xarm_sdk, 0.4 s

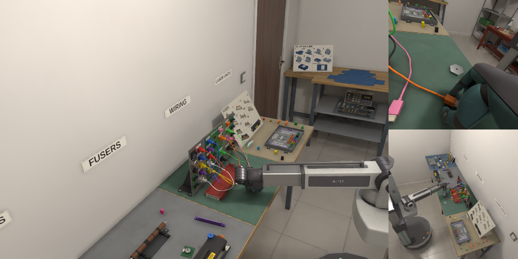R 643 -18 866, 24 -29 -93, -78 -63 0, 10, tips 16 26 121, 15 69 123, 7 34 80, -8 30 73, -18 31 65. Base. Camera 397 1299 1964, 35 -81 -47, -93 -37 -6
arm.set_servo_cartesian([642.8, -17.7, 865.9, -179.7, -22.2, -51.1])
arm.set_gripper_position(95)
arm.move_thumb(16.3, 26.1, 121.0)
arm.move_index(15.1, 69.5, 123.0)
arm.move_middle(6.8, 33.5, 80.0)
arm.move_ring(-8.3, 30.1, 72.7)
arm.move_little(-18.2, 30.7, 65.4)
base.move(0.0, 0.0, 0.0)

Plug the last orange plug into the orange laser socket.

arm.set_servo_cartesian([645.0, -18.8, 896.5, -180.5, -21.8, -47.3])
arm.set_gripper_position(120)
arm.move_thumb(14.6, 24.7, 122.1)
arm.move_index(15.1, 68.4, 123.0)
arm.move_middle(6.3, 35.8, 85.8)
arm.move_ring(-8.3, 31.6, 77.2)
arm.move_little(-17.7, 32.3, 69.6)
